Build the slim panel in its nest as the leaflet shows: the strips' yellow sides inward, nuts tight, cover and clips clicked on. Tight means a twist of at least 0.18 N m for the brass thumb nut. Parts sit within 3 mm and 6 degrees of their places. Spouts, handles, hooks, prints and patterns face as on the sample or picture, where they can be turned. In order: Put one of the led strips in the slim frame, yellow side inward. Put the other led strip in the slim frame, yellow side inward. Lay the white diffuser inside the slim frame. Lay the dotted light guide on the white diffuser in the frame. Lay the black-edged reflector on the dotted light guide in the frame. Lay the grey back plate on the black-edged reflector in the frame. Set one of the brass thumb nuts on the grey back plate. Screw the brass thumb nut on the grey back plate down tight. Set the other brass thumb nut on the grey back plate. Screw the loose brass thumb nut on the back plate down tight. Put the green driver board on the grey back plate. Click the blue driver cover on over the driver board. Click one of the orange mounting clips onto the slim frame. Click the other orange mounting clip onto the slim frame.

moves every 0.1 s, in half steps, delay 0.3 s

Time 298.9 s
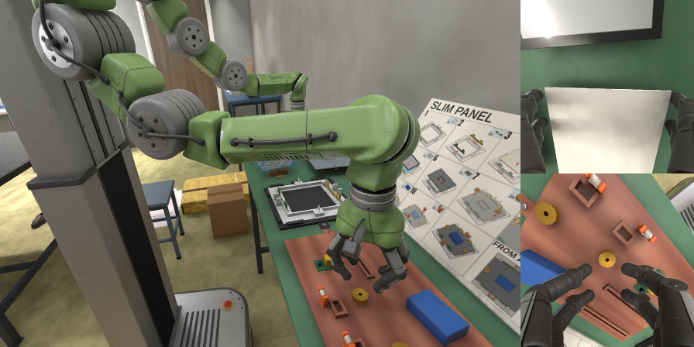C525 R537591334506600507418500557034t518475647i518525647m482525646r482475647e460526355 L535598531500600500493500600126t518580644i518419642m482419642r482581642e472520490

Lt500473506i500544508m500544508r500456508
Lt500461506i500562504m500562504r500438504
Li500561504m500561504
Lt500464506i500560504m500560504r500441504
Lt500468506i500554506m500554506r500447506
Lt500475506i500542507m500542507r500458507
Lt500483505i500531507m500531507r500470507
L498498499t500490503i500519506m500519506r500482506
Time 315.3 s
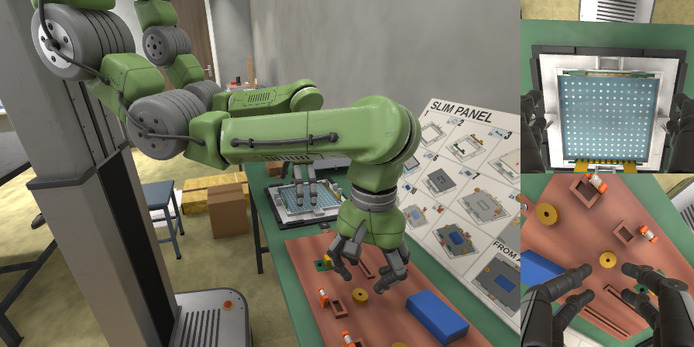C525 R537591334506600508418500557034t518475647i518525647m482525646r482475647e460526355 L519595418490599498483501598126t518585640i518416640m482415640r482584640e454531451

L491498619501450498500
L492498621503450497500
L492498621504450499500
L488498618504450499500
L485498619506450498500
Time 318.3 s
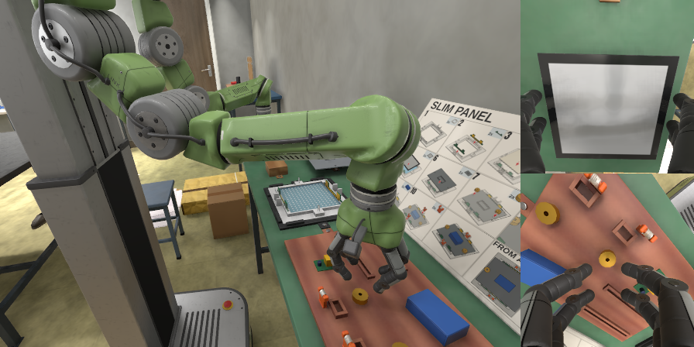C525 R537591334506600507418500557034t518475647i518525647m482525646r482475647e460526355 L500598520500600500401500484126t518585640i518416640m482415640r482584640e440535471

Lt500491505i500507505m500509505r500493505
Lr500493505
hold
Lt500496502i500503502m500505503r500494503
Lt500496502r500496502
Lm500504503r500499501
Lt500497501r500501500
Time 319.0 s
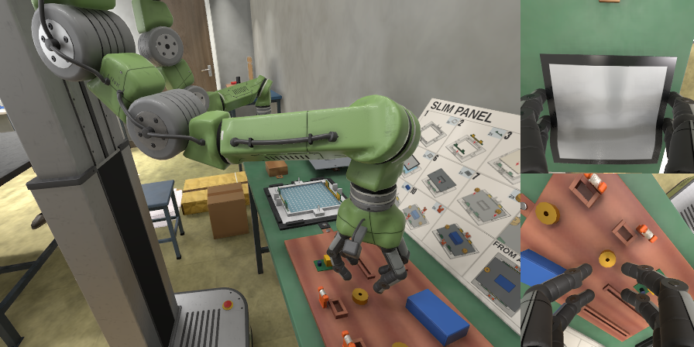C525 R537591334506600507418500557034t518475647i518525647m482525646r482475647e460526355 L500599520500600500401500484126t518578645i518421644m482422644r482579644e440535471

Li500499500m500502501
Lt500498500m500500499
Lm500498498
Li500501500m500495497
Lt500499501m500494496
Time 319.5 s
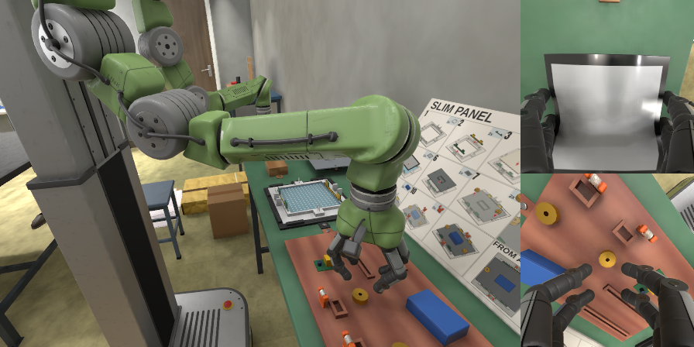C525 R537591334506600507418500557034t518475647i518525647m482525646r482475647e460526355 L500599520500600500401500484126t518573647i518423646m482426647r482576646e440535471

Lm500498499
Lm500501501
hold
Li500501500
Lm500502501
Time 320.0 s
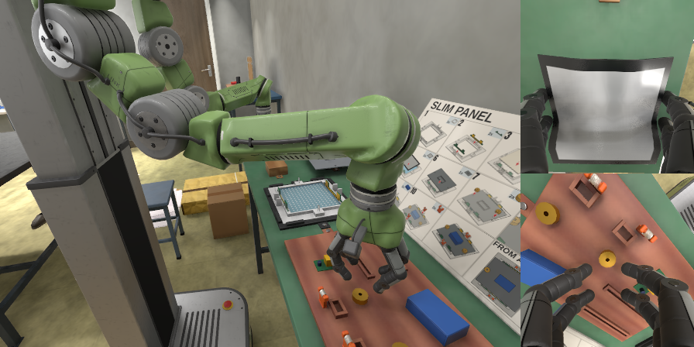C525 R537591334506600507418500557034t518475647i518525647m482525646r482475647e460526355 L500599520500600500401500484126t518572647i518422645m482421644r482576646e440535471

hold
Li500501500
hold
L499490498i500501501
L499472498
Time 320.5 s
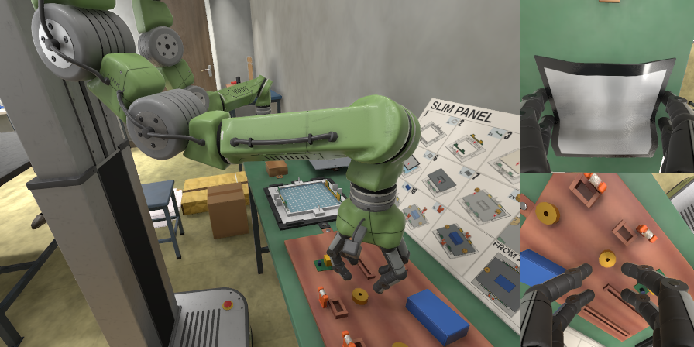C525 R537591334506600507418500557034t518475647i518525647m482525646r482475647e460526355 L500599520500600500401500484126t518572647i518423645m482424646r482576646e440535471

L502464487500506500500
L511468466498516501500
L519480438494530500500
L531488412492542500500
L536496394492550500500
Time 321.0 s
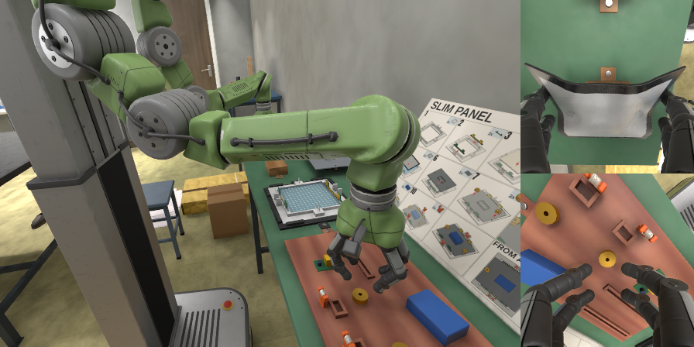C525 R537591334506600507418500557034t518475647i518525647m482525646r482475647e460526355 L500593518500600500401500487126t518572647i518423645m482424646r482576646e440535471

L538498387490552501500
L535496386490552501500
L533496384490550503500
L531498385490550503500i500501500
L531496385490552503500
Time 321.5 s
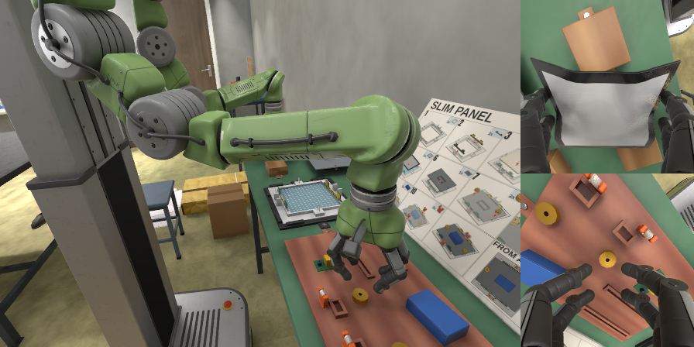C525 R537591334506600507418500557034t518475647i518525647m482525646r482475647e460526355 L508591496498600494403500523126t518572647i518423646m482424646r482576646e439535467

L529496383489552505500i500501499
L527496384491550505500i500500499
L526496382492550507500
L524498383492552507500i500498500
L524496381492552507500i500502502
